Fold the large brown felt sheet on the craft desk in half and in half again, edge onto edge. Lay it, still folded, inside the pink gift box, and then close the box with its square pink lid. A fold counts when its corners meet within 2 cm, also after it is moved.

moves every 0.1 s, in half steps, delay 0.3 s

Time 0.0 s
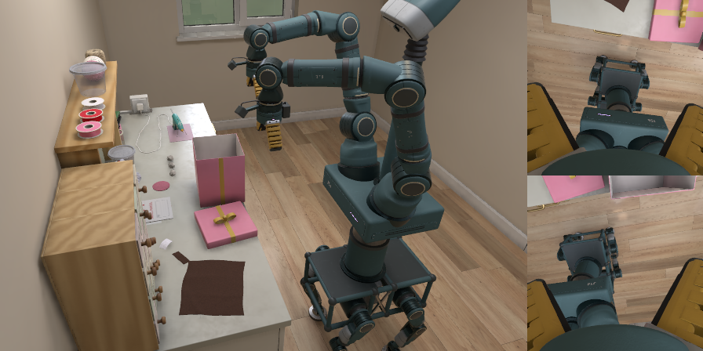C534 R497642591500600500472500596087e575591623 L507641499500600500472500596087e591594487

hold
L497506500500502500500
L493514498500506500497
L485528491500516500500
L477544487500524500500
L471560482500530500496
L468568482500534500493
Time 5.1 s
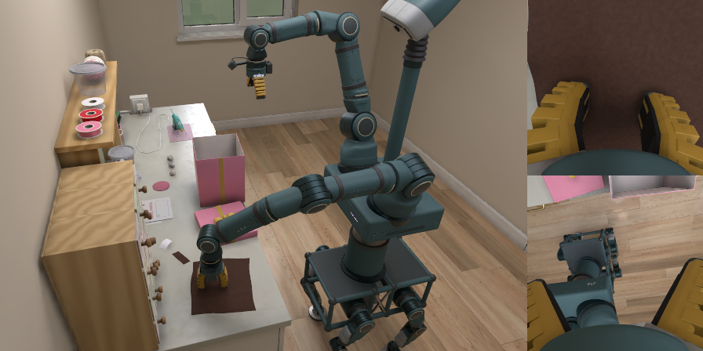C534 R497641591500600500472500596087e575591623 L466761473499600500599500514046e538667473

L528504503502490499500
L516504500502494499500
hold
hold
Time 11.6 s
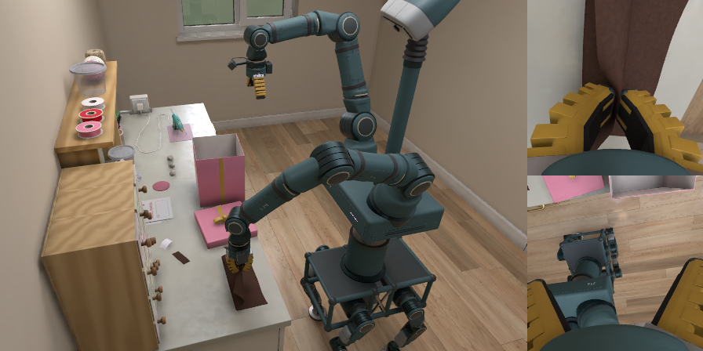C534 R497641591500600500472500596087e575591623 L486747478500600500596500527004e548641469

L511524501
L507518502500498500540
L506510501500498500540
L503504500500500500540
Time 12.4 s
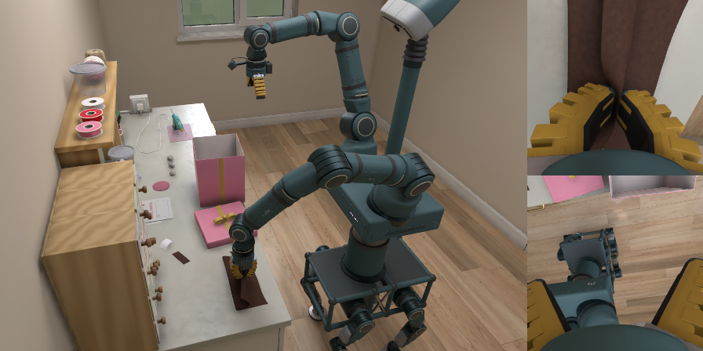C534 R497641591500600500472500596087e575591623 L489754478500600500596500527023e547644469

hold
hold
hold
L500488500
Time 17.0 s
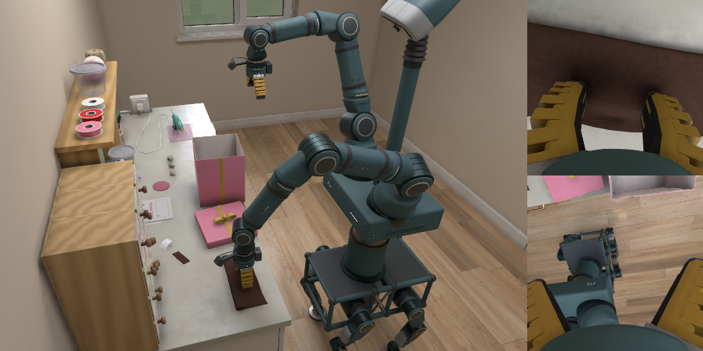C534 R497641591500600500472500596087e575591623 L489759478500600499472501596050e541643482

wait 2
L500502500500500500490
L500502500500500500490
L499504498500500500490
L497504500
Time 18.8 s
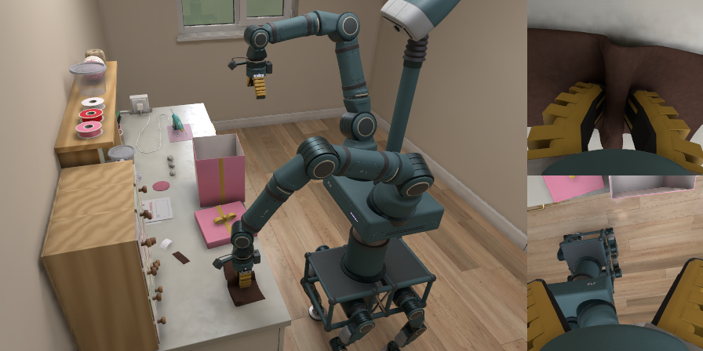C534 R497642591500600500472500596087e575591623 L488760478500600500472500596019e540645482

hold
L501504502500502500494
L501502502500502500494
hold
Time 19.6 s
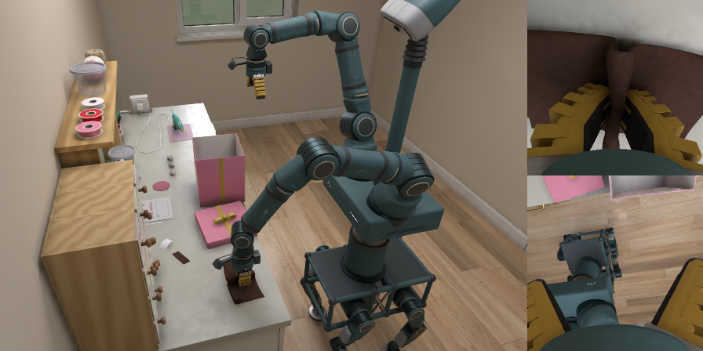C534 R497642591500600500472500596087e575591623 L488760478500600500473500596005e541645481

L513422477
L520426464499500498500
L527446446492500496500
L534466430481500495500
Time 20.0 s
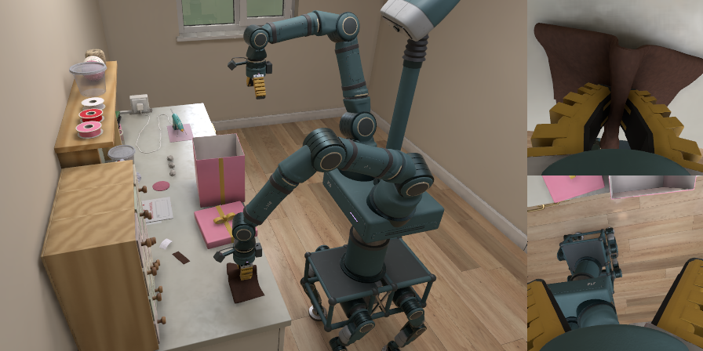C534 R497641591500600500472500596087e575591623 L490747475499600500473500596005e546634480

L540478415474500493500
L546484403474498493500
L550486395475498491500
L551488397475500491500
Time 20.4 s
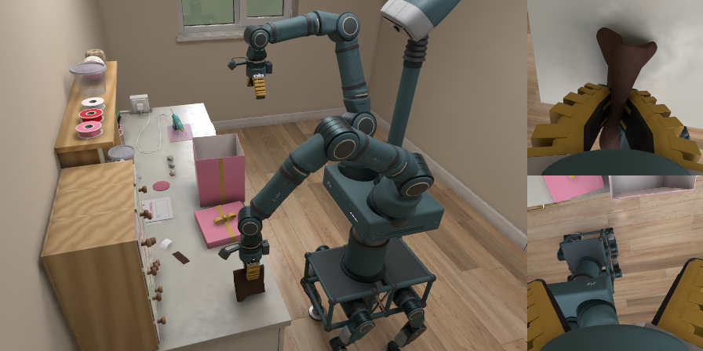C534 R497642591500600500472500596087e575591623 L498738460503599488473512596005e551627479

L548490402474500493500
L539498416471500492500
L533520426471500492500
L526544436474500493500
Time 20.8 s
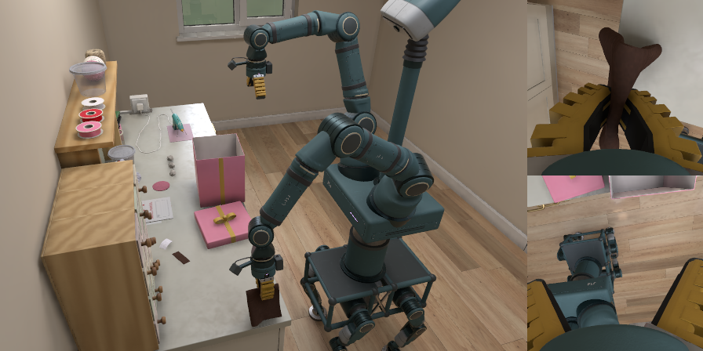C534 R497641591500600500472500596087e575591623 L508735438509595471473531591005e553625478

L517564451473500491500
L508572471471500492500
L496556508475502494500
L488536543479502493500
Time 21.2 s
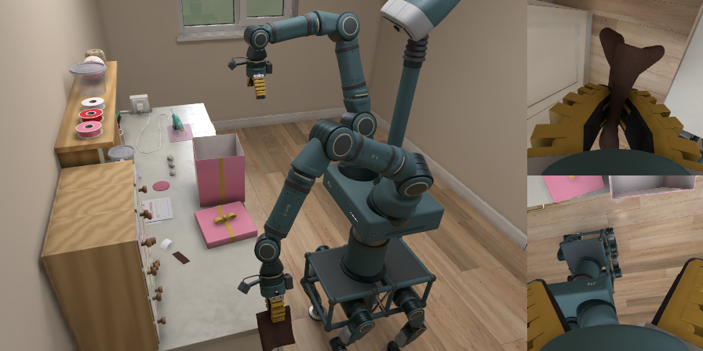C534 R497641591500600500472500596087e575591623 L514743424515586452476550583005e545634483

L481522563484500495500
L479514570485500497500
L480510569488500497500
L481510570488500497500
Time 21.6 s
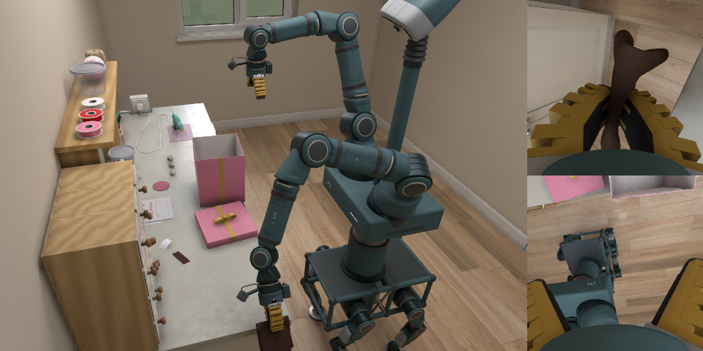C534 R497641591500600500472500596087e575591623 L512752430518577439479564574005e536647499

L481508570
L478508576496500498500
L478504576e501502537
L479504577
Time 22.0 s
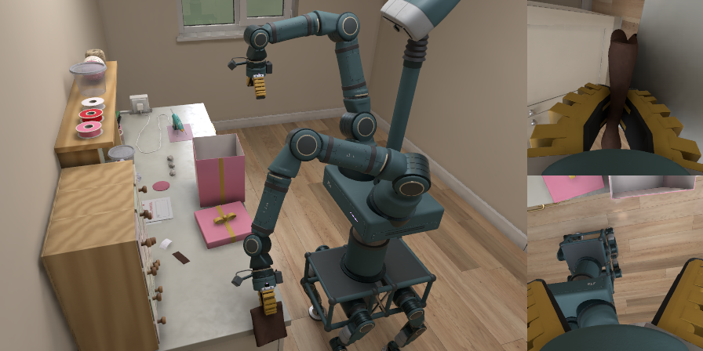C534 R497642591500600500472500596087e575591623 L508754445519571433480570569005e533651514

L478502573
L478502573
L481502560
L488502540500500500530
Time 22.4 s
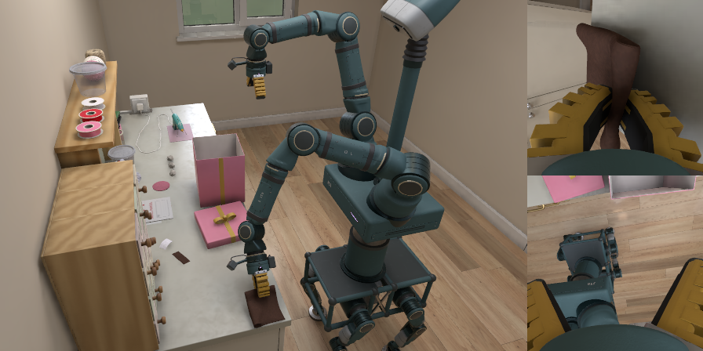C534 R497641591500600500472500596087e575591623 L503755462519571432480571568005e534651523

L495502519
hold
hold
hold
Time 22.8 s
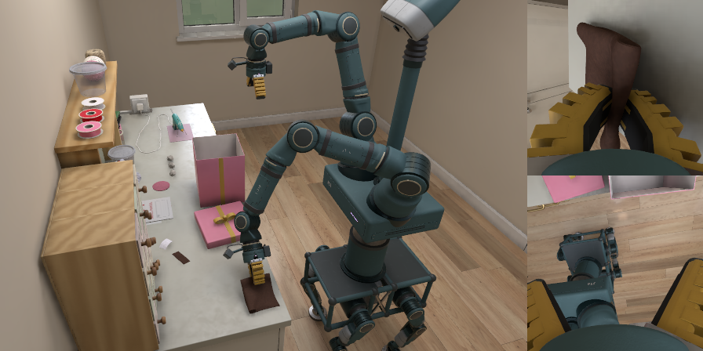C534 R497642591500600500472500596087e575591623 L501755471519571432481571568009e534652527

hold
hold
hold
R500506490500496500500 L499490508
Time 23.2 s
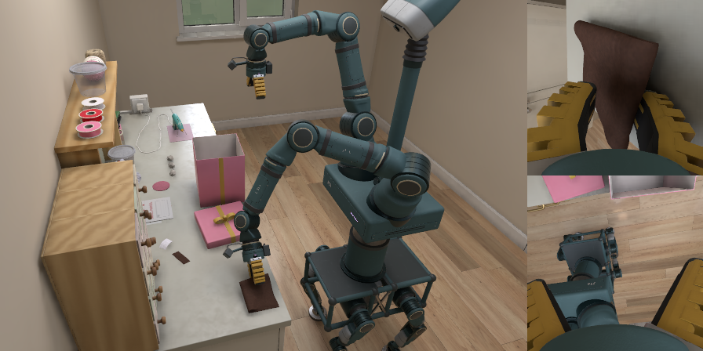C534 R497642591500600500472500596087e575591623 L501755471519571432481571568036e534652527

R500516474500492500500 L495480516
R501530453500486500500 L494464525
R503544432500480500500 L494452528
R502554412500474500500 L498444517510500503500
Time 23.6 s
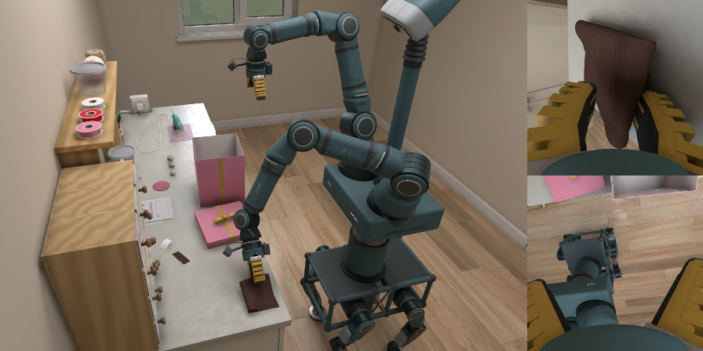C534 R497643588500600500470500595087e574591622 L500753473519571432481571568036e535650528

R502564402500470500500 L506442501519500505500
R502566395500468500500 L512430483526498507500
R503566396500468500500 L519420472529498508500
R503566396498468501500 L530420457529500508500
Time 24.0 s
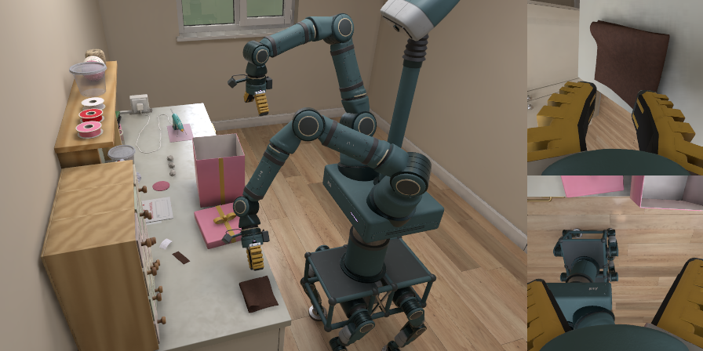C534 R497655570500600500453500588087e566592617 L500741476517576437479565573036e540638526

R504566395498466501500 L538430442529500508503
R504566395498466501500 L545448427528500506500
R503566396500466500500 L548460419525500506504
R501566398500466500500 L555464411522500506500
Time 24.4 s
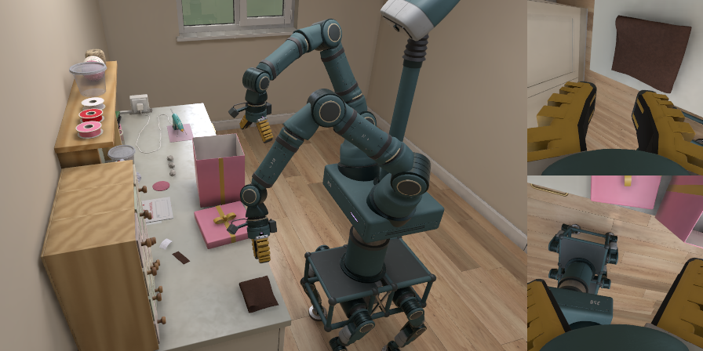C534 R498669548500600500432500574087e554596606 L506725468513588455475547585036e551617508

R501566398498466501492 L560464408521500507500
R502566399498470501500 L561464406519500505500
R502566399498472501486 L560464405518500504504
R501568398498472501500 L560464405518498504500
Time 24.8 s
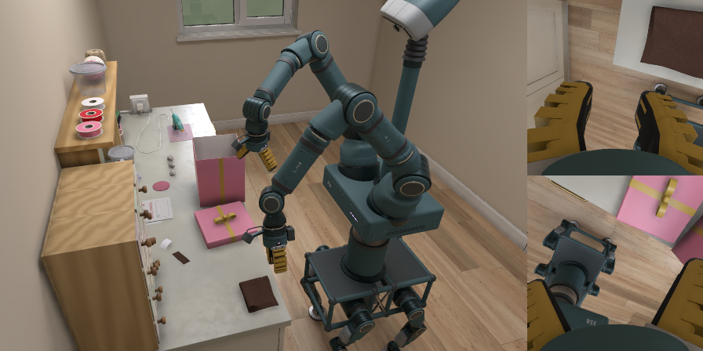C534 R498684525500600501416500554087e542604590 L518716449508596471474530592041e566608486

R500568399498470501489 L559464406519500505500
R501568400500470500500 L559464406519500505500
R501568400500472500492 L557464407516500505500
R501568398498470501500 L552468417516500505500
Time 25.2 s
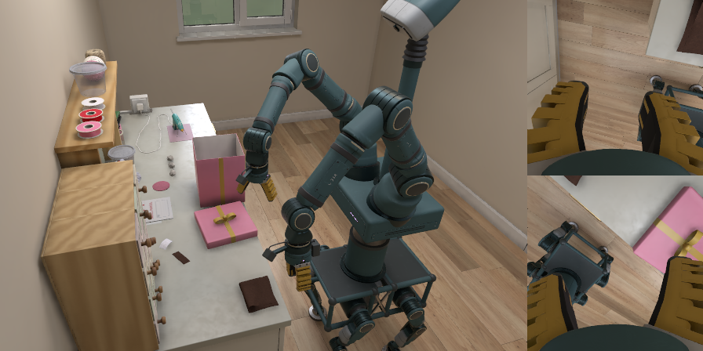C534 R499699502500600500406500534068e533616572 L531708428504599485473515595047e582605470

R499564402498470501493 L544474433514500505503
R499560412498472501500 L530482454510500503500
R499552424498476501497 L518488471506500501500
R499536447498484501500 L507496487
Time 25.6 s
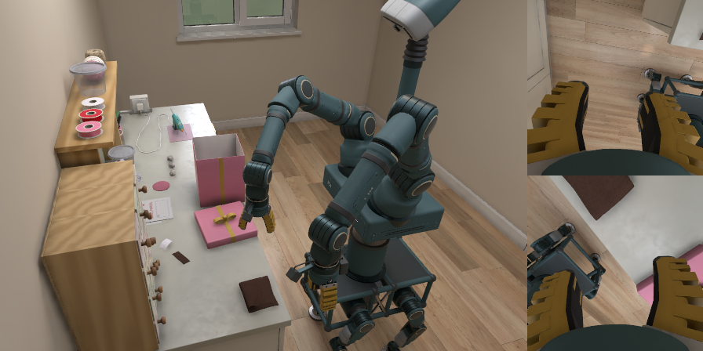C534 R500714481500600501401500512055e530633553 L542701410500600498472502596047e592606461

R499520470498492501500
R497506487498496501500
R498502497
hold
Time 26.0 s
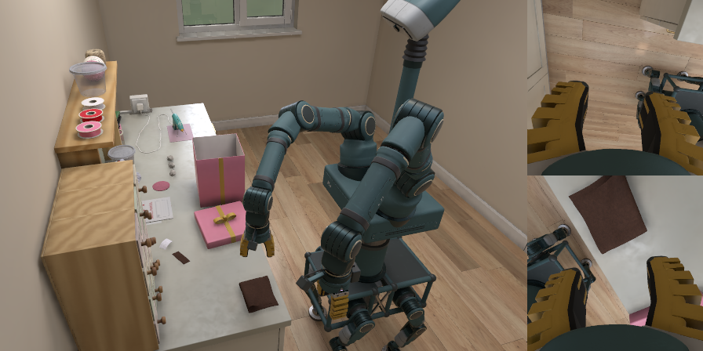C534 R500722469500600500400500499054e531644543 L545700406500600500472500596047e593607459

hold
hold
hold
R500508497500496500500
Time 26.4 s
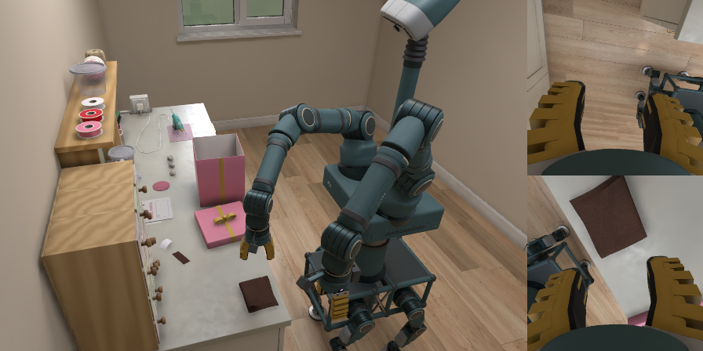C534 R500722468500600500400500498054e531646541 L545700406500600500472500596051e593607459

R504522492500492500496
R506544485500484500500
R507562479500476500500
R509574475500472500500
R509578473500470500496
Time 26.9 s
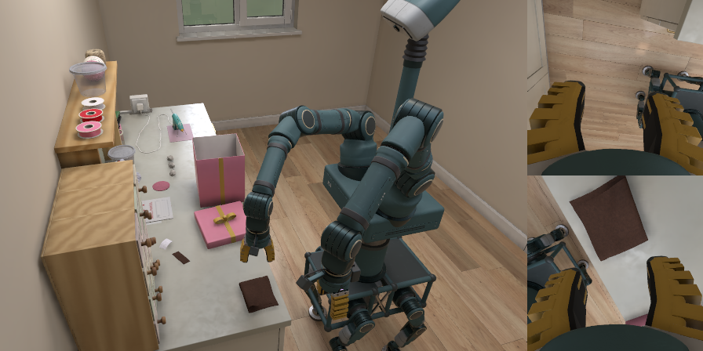C534 R500727466500600500400500491054e531650539 L545700406500600500472500596051e593607459

R508582478500476500500
R505578486500486500500
R502568493
R500552497
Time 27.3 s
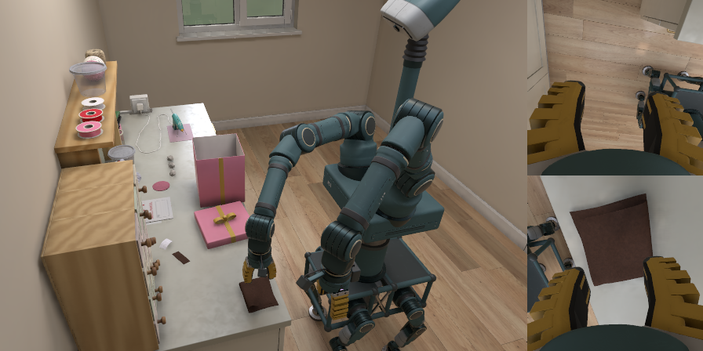C534 R502744461500600500404500472049e533664533 L545700406500600500472500596051e593607459

R500536500498500501500
R500528500
R500522500
R500518500
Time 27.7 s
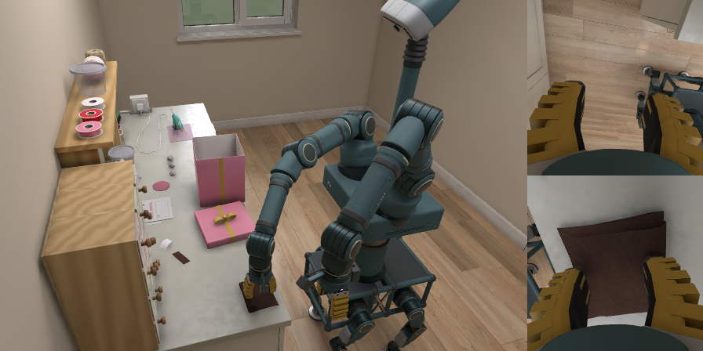C534 R503756460500600500405500469049e534673531 L545700406500600500472500596051e593607459

R498510501
hold
hold
hold
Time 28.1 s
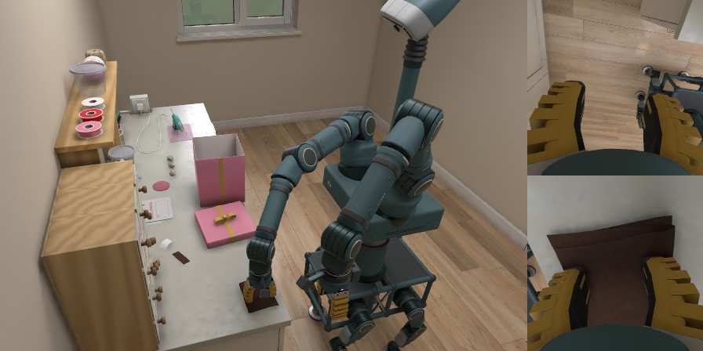C534 R502760460500600500405500469049e534676530 L545700406500600500472500596051e593607459

R501504502500500500490
R500504503500500500490
R498502504500500500490
hold
R500504503502500499490
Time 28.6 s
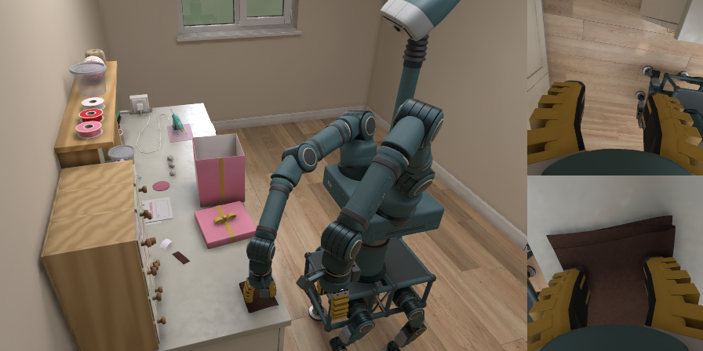C534 R503760460500600500405500469049e534676530 L545700406500600500472500596051e593607459

R500504503502500499490
R499504506500500500490
R499504506500500500490
R500504503500500500490
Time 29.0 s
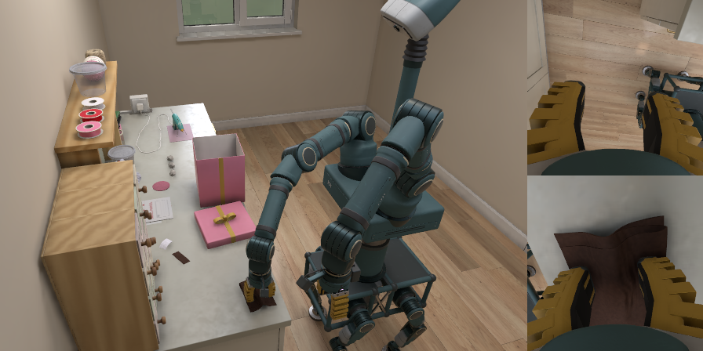C534 R502760461500600500405500469040e534676531 L545700406500600500472500596051e593607459

R500504500500500500490
R500504500500500500490
R500504500500500500490
R498504501500500500491
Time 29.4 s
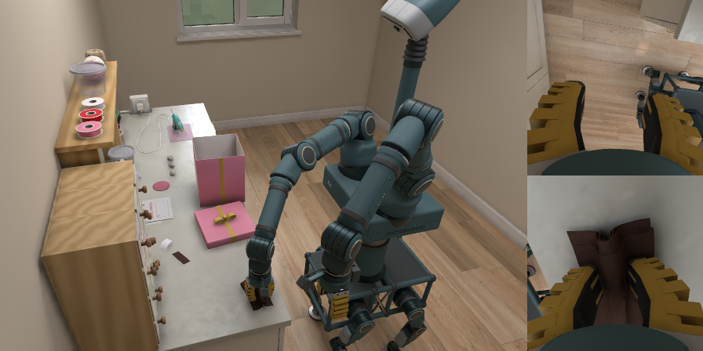C534 R502760461500600500405500469024e533675531 L545700406500600500472500596051e593607459

R500504503500500500492
R501502502500500500494
R500502500502500499495
hold
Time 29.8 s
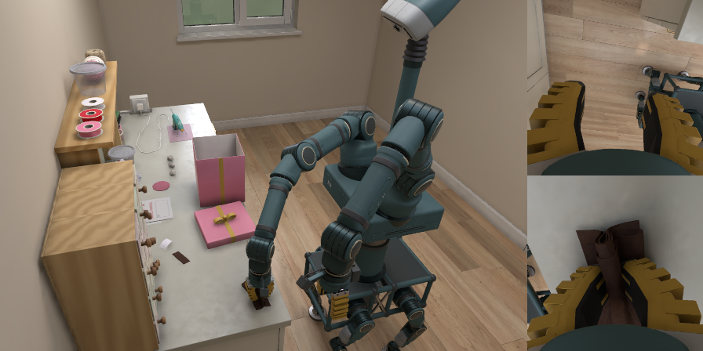C534 R502760461500600500405500469011e533675531 L545700406500600500472500596051e593607459

hold
R501490502
R501474502
R498444501
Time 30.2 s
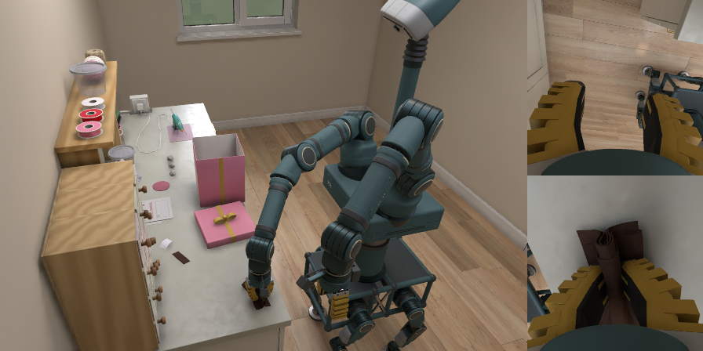C534 R502760461500600500405500469009e534675531 L545700406500600500472500596051e593607459

R500420503e489442521
R495404514
R490408533
R484414558
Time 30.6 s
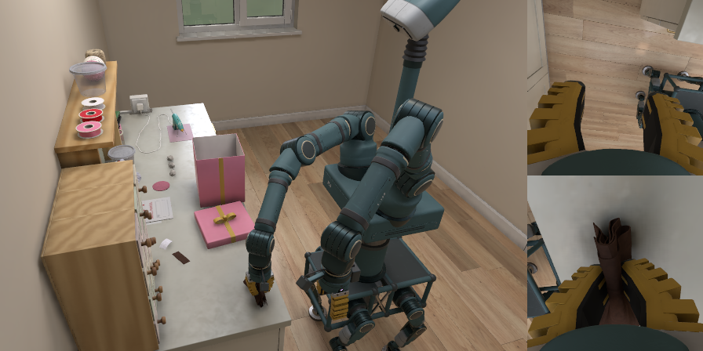C534 R502748461500600500405500469009e532666533 L545700406500600500472500596051e593607459

R481430576
R477440584
R475444585
R476444590
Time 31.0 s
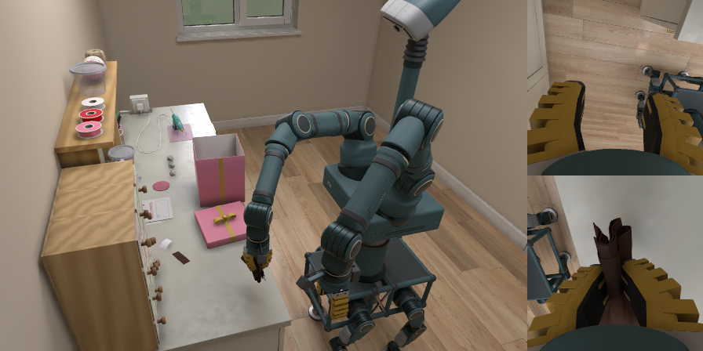C534 R499730473500600500405500469009e527648545 L545700406500600500472500596051e593607459

R476444590
R475444588
R476446587
R475444588
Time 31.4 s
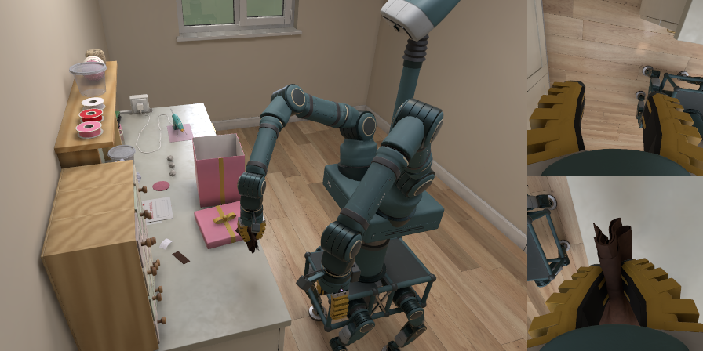C534 R495719490500600500405500469009e524636558 L545700406500600500472500596051e593607459

R475444591
R476446587
R476444590
R476448590
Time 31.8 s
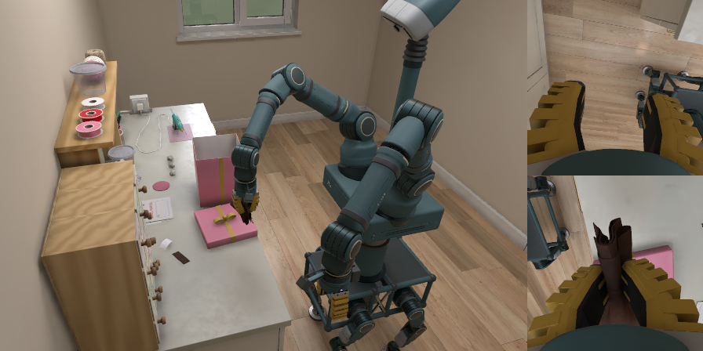C534 R489706511500600500405500469009e525622579 L545700406500600500472500596051e593607459

R475454591e517474570
R474460594
R474466597
R472472601
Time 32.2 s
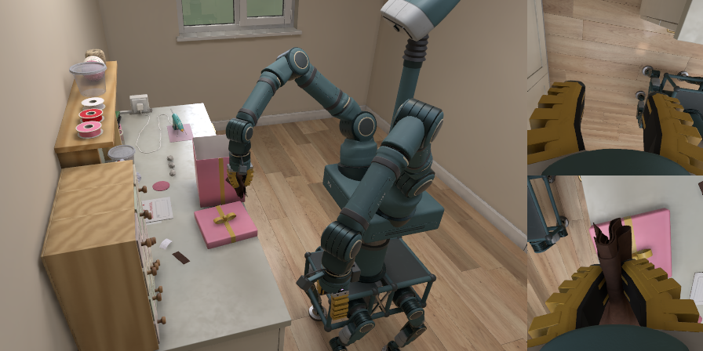C534 R483694531500600500405500469009e529614595 L545700406500600500472500596051e593607459

R474480599
R472486603
R472492601
R472498603
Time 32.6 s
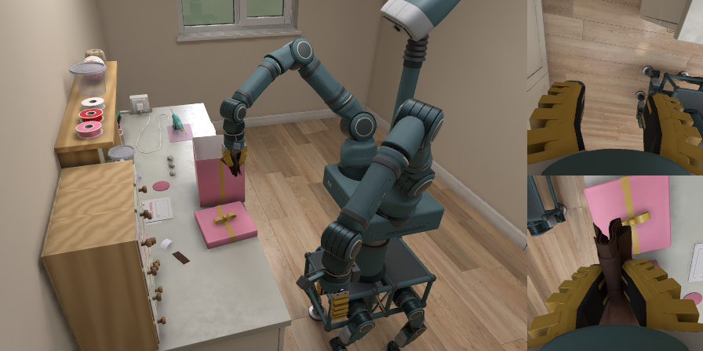C534 R478688553500600500405500469009e535610608 L545700406500600500472500596051e593607459

R472502601
R472506601
R473506602
R474506599
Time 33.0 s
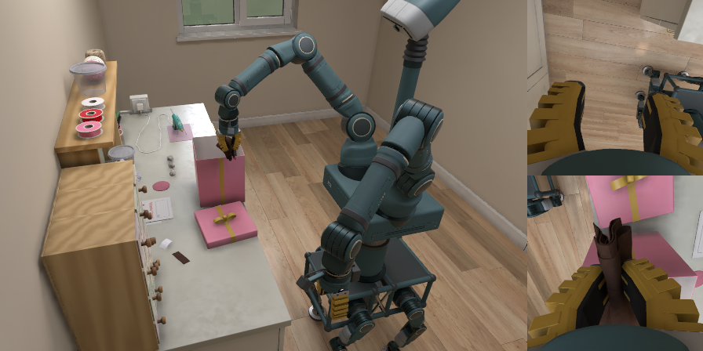C534 R471687575500600500405500469009e538609618 L545700406500600500472500596051e593607459

R477506584
R482504562
R490502539
R495502516
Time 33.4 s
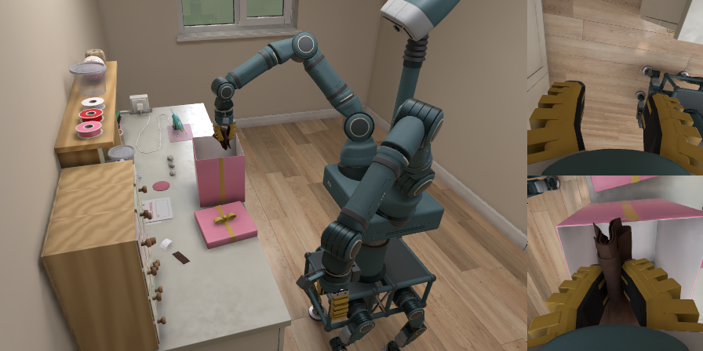C534 R466688596500600500405500469009e540610625 L545700406500600500472500596051e593607459

hold
R500500500
hold
R502502499
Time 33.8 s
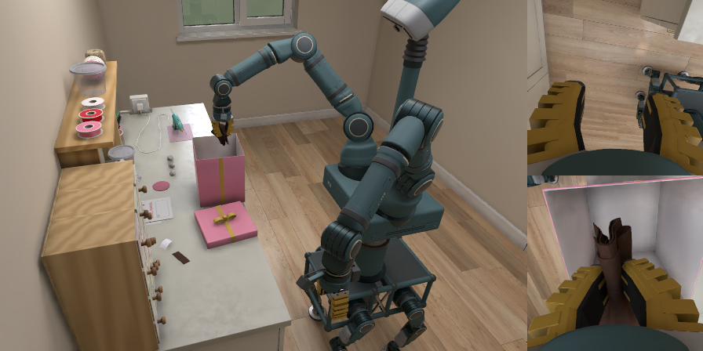C534 R464689601500600500405500469009e540611627 L545700406500600500472500596051e593607459

R502514499
R500530500
R500556500
R499580498
R500598500
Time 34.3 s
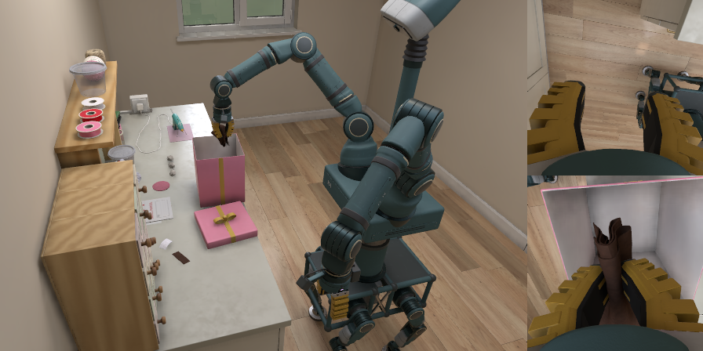C534 R465692601500600500405500469009e539612627 L545700406500600500472500596051e593607459

R500604500e463544508
R500606500
R500608500
R500606500
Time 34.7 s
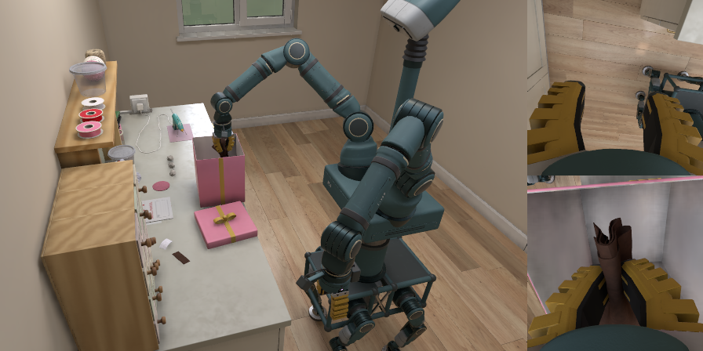C534 R465712601501600500405501469009e532619627 L545700406500600500472500596051e593607459

R500602500
R500586500
R498570501
R493556498
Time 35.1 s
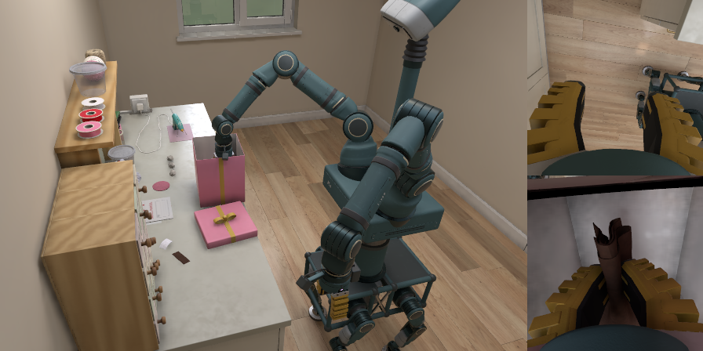C534 R465735601501600500405501469009e523631627 L545700406500600500472500596051e593607459

R488544497
R484540495
R482538496
R482532496
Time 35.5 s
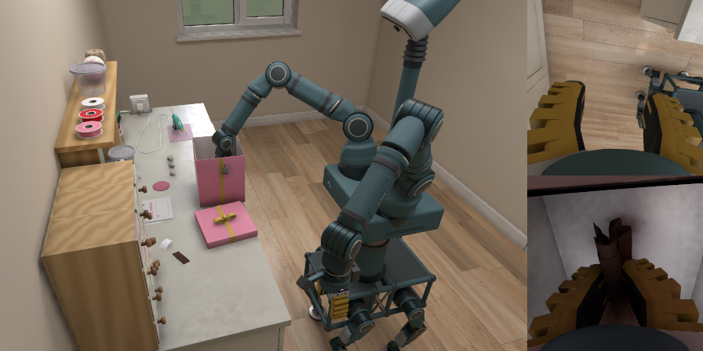C534 R463749601500600500405501469009e517640626 L545700406500600500472500596051e593607459

R486526495498500501538
R493514498
hold
R500500500
